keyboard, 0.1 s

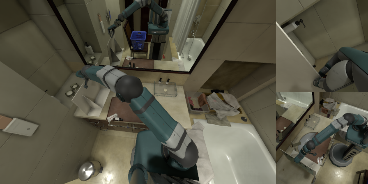R -419 551 517, -7 91 40, -93 -20 30, 0, tips 15 37 124, 17 50 125, 6 45 63. Base. Head 8 55. Camera 1754, 0 82 57, 100 0 0

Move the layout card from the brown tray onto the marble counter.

> a5 f15 w6 i2 q2 l1
